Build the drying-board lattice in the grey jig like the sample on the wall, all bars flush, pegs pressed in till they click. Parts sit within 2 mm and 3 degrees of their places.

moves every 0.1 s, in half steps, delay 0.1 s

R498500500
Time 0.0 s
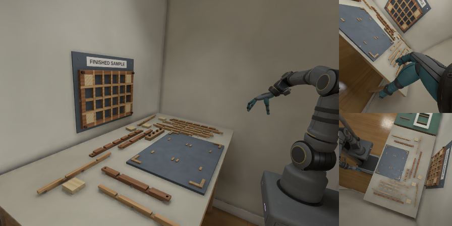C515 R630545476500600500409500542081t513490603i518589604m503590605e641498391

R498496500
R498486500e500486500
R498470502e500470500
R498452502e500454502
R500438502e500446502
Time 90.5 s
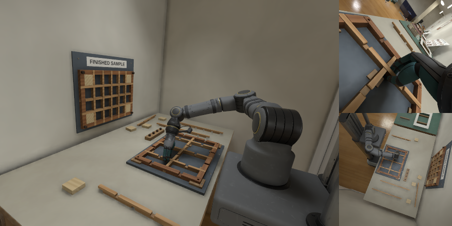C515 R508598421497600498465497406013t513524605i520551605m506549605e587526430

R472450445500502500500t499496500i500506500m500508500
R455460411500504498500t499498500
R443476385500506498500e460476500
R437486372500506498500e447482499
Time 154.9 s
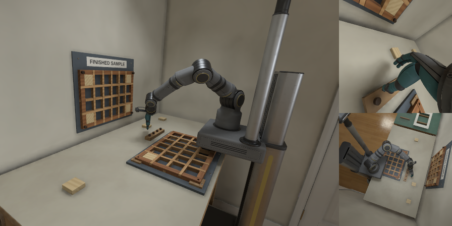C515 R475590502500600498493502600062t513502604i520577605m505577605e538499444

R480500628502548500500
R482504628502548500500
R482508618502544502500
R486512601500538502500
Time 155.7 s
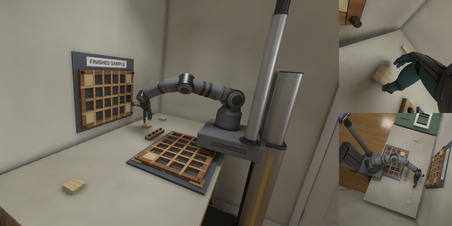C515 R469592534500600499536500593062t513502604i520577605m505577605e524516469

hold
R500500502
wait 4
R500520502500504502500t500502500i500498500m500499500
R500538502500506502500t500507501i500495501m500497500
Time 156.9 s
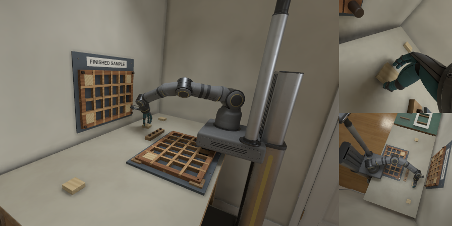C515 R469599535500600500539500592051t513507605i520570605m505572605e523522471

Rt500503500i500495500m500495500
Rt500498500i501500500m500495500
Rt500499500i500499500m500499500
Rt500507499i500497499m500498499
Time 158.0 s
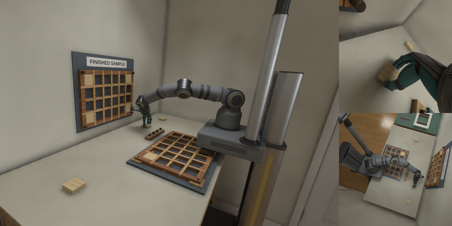C515 R469601535500600500539500592044t513510604i520566605m505566605e523523471

hold
hold
R502474502
R506450497
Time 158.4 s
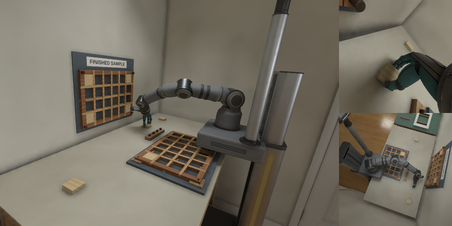C515 R469601535500600500539500592044t513510604i520566605m505566605e523523471

R521428479502504498500
R540426456501506496500
R563444434501508494500
R584468421501508494500
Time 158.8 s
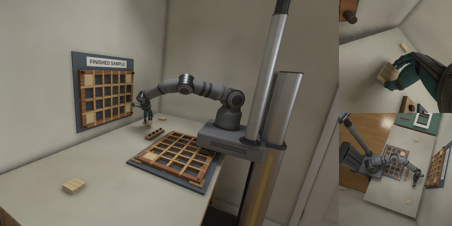C515 R472592532500600500540500592044t513510604i520566605m505566605e525515467

R597486418501508494500
R604496419501506494500
R608500420501504494500
R608500422
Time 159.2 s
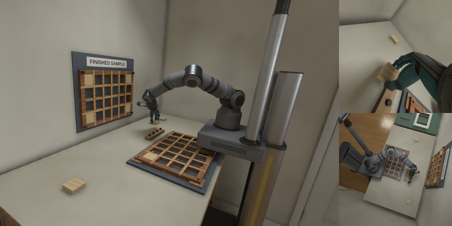C515 R486588519503600501544498590044t513510604i520566605m505566605e531504453

R610502424501502496500
R610502424501502496500
R613504425501500494500
R609504428501500494500
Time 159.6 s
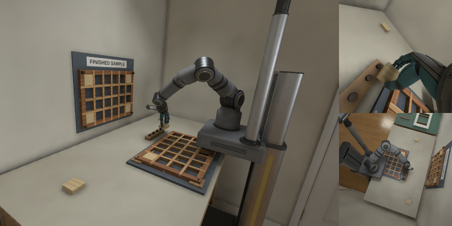C515 R503588506504600502544496590044t513510604i520566605m505566605e541495441

R597506440
R578508453
R552510470
R530512484
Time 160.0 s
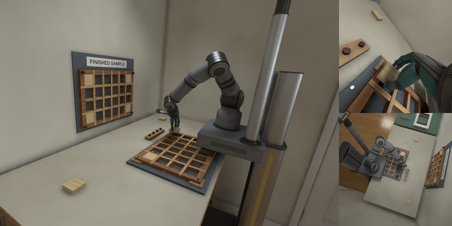C515 R519589496506600503544495590044t513510604i520566605m505566605e552490434

R513510494
hold
R500502502500500498500
R500500502
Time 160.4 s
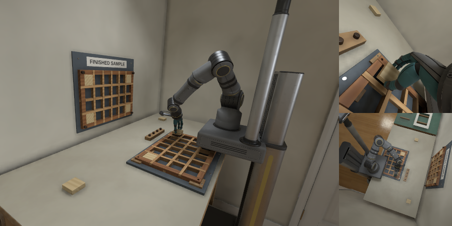C515 R523590493507600503544495590044t513510604i520566605m505566605e554490433

hold
Rt500517498i500491499
hold
hold
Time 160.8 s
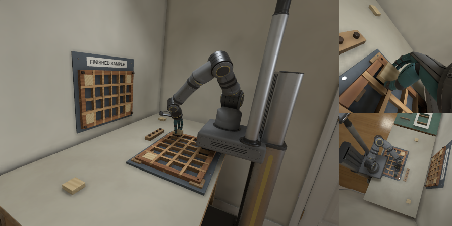C515 R523590493507600503544494590044t513510604i520566605m505566605e554490433

R498508502502502500500
R499516504
R499518504502504500500
R498514502
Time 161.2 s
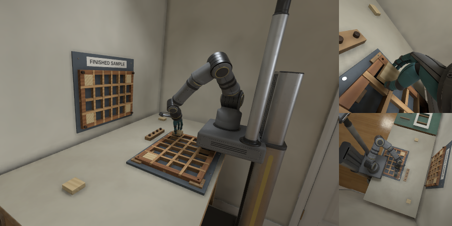C515 R523592494508600503545493589044t512509604i521566605m506566605e553491432

R494508501
R492504499500500500500
R494502501499500504500
R498502500497500508500
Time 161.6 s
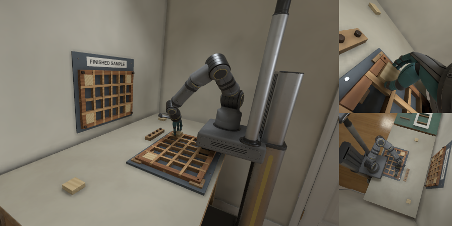C515 R522593494508600504546493589044t512510604i521566605m506566605e551493432

R502504502496500513500
R505504503496500513500
R505504503
hold
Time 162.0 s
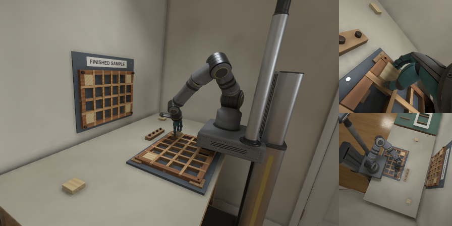C515 R522594494502600502546498589044t512510604i521566605m506566605e552491433

R502500502498500502500t502517498
hold
hold
hold
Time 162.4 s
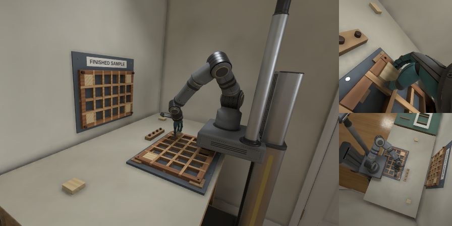C515 R522594494500600501546499589044t513510604i521566605m506566605e553491433

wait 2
R501504504500498502500
R501506504t501513499i499493499m499494499
R503508504t500504500i500498500m500498500
Rt500499500i500501500m500501500
Rt500499500i500502500m500501500
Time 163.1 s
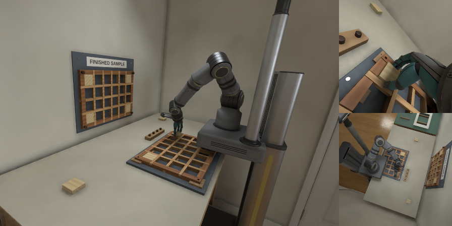C515 R522595494499600501545499589045t513509604i520566605m505567605e552491433

R500498502t500499500i500502500m500502500
R500496502t500498500i500502500m500503500
R499492504t500495500i500506500m500506500
R494478513t500497500
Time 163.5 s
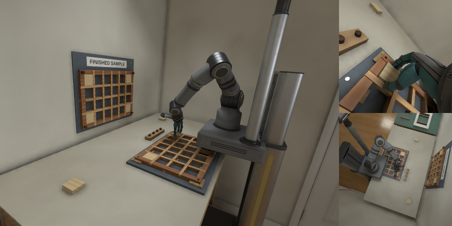C515 R522595494499600501545499589049t513507605i521568606m505569605e552491433

R484466529t500499500m500503500
R467468563t500498500i500504500m500504500
R449478596
R437490622
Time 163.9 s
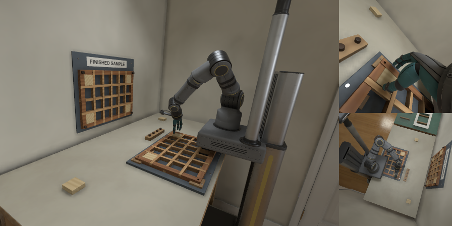C515 R520591498499600501545499589058t513504605i521574606m505574605e552489435

R432496635
R435498640
R439498642
R444498643
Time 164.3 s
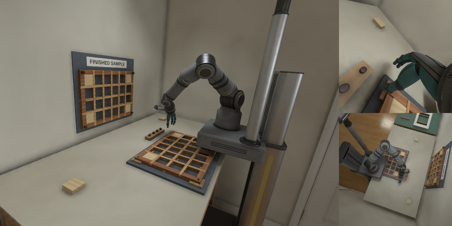C515 R510590517500600501546499589061t513502605i521576606m505576605e540493446

R448500645
R452500646498498500500
R458500647
R464500648
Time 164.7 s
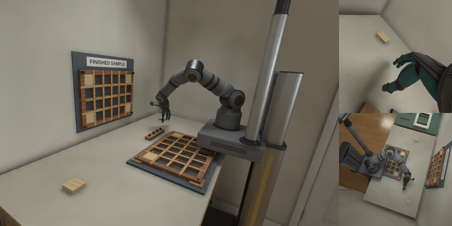C515 R501590540500600501546499589061t513502605i521576606m505576605e531500463

R473500649
R481502650
R487504647
R496510630
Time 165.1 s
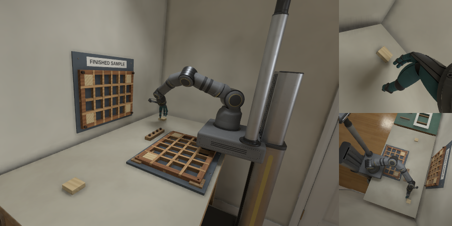C515 R496590564501600500545500589061t513502605i521576606m505576605e527509482

R501514605
R504518568
R501518538
hold
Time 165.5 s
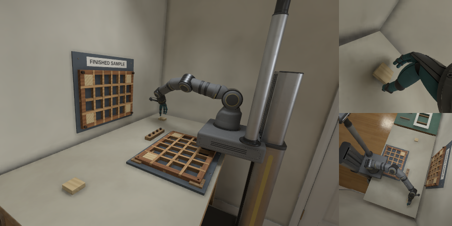C515 R496592583500600500545500589061t513502605i521576606m505576605e530518498

hold
R500502502
hold
hold
hold
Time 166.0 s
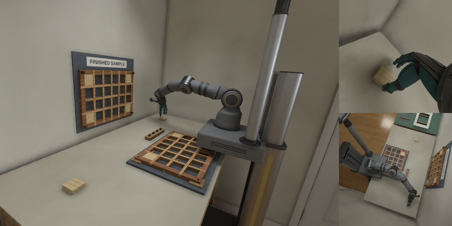C515 R496593585500600500545500589061t513502605i521576606m505576605e530520500

hold
R500518500t500501500i499501500m500499500
R500536500500498500500t500506500i499498500m500497500
R500544502t500502500i500499500m500498500
R500536502t500505500i500496500m500495500
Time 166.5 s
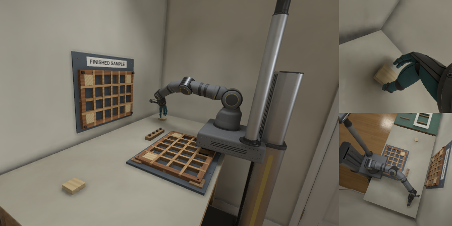C515 R496597585500600500545500590058t513505605i520576606m505575605e530522500

R500522500t500504500i500496500m500495500
R500512500m500495500
Rt500504500i500496500m500495500
R500502500t500504500i500496500m500495500
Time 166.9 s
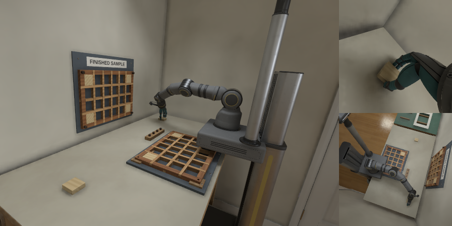C515 R496601585500600500544500590049t513509605i520572606m505570605e530525501

Rt500499500i500496500m500499500
Ri500496500m500501500
Rt500501500i500500499m500499500
Rt500509499i500498499m500496499
Rt501515498i500495499m500493498
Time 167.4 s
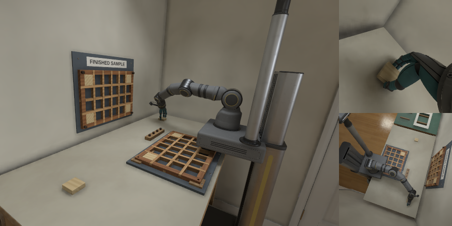C515 R496601585500600500544500590048t513508605i520568605m505569605e530525501

Rt501518498i499493500m500492498
R500484500t501516498i499492500
R500458498t501517497i499491499m500490498
R499436478500500498500
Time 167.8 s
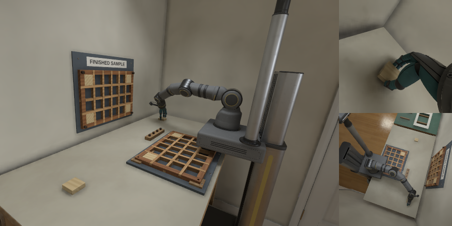C515 R496600585500600500544500590044t513511604i520568605m506568605e530525501

R500426441
R502438403
R507458376501500496500
R513478361
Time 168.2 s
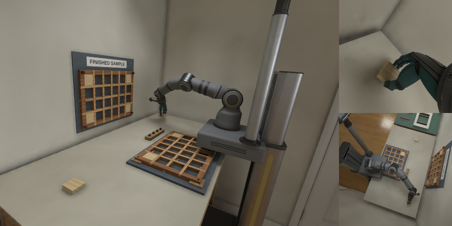C515 R495590578500600500544500590044t513511604i520567605m506567605e528514493

R520492356
R528498357501500496500
R536500357
R541500359499502494500
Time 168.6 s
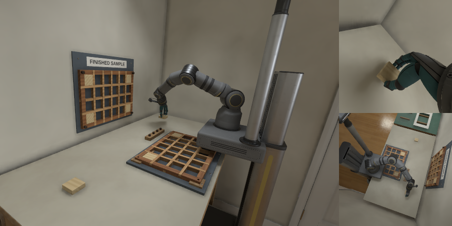C515 R498588555502600501544498590044t513511604i520567605m506567605e528504474

R547500360499502494500e537466390
R551500363
R556500365
R558500367499500496500
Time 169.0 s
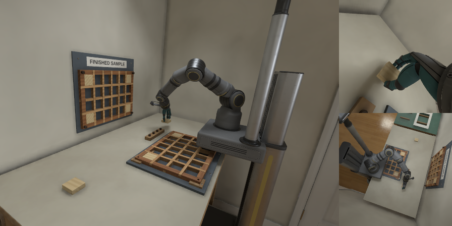C515 R505588532504600502544497590044t513511604i520567605m506567605e534497456

R562500368
R566500369501500494500
R569500371
R566500382
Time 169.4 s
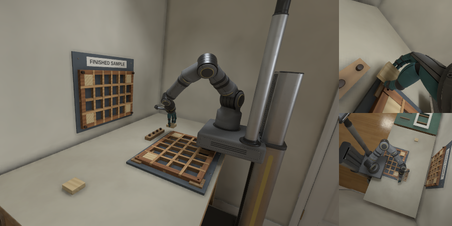C515 R514588511505600502544496590044t513511604i520567605m506567605e544492441

R558500397
R544500427500502498500
R526500458
hold
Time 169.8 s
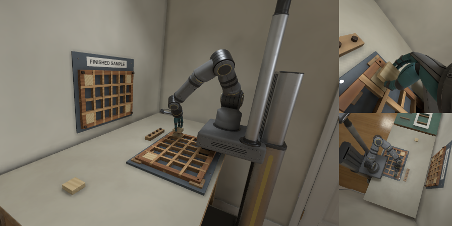C515 R524588493506600503544495590044t513511604i520567605m506567605e556488433

hold
hold
hold
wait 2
R498498502
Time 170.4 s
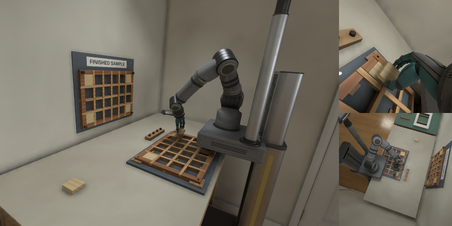C515 R525588491507600502544495589044t513511604i520567605m506567605e558487432

hold
R498500502
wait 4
B497505500
B493513500
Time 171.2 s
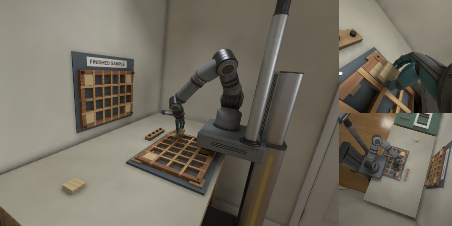C515 R525588491507600502544495590044t513511604i520567605m506567605e558488432

R500498498 B487522500
B481531500
B476539500
B472546500
